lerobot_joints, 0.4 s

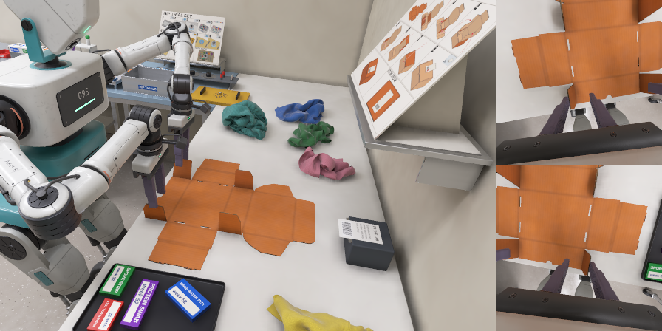R joints 78 33 -72 117 -94 98 -98, 377 -83 85, 0 10 -99, -1 -99 -10, 50. L joints 117 41 -116 120 -75 68 -108, 378 136 86, 1 -10 -99, 0 -99 10, 50. Torso joints 316. Base. Camera 717 -814 695, -10 84 -53, 98 16 8
{"right_j1.pos": 77.9, "right_j2.pos": 32.9, "right_j3.pos": -72.4, "right_j4.pos": 116.6, "right_j5.pos": -93.6, "right_j6.pos": 98.5, "right_j7.pos": -97.8, "right_grip.pos": 39, "left_j1.pos": 116.8, "left_j2.pos": 41.3, "left_j3.pos": -116.5, "left_j4.pos": 120.4, "left_j5.pos": -74.8, "left_j6.pos": 67.6, "left_j7.pos": -108.1, "left_grip.pos": 39, "t1.pos": 316.3, "forward.pos": 0.0, "left.pos": 0.0, "turn_left.pos": 0.0}

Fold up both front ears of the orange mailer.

{"right_j1.pos": 69.8, "right_j2.pos": 33.6, "right_j3.pos": -70.8, "right_j4.pos": 117.5, "right_j5.pos": -98.3, "right_j6.pos": 85.0, "right_j7.pos": -99.7, "right_grip.pos": 39, "left_j1.pos": 108.4, "left_j2.pos": 43.1, "left_j3.pos": -114.4, "left_j4.pos": 121.0, "left_j5.pos": -77.8, "left_j6.pos": 54.7, "left_j7.pos": -109.1, "left_grip.pos": 39, "t1.pos": 314.0, "forward.pos": 0.0, "left.pos": 0.0, "turn_left.pos": 0.0}
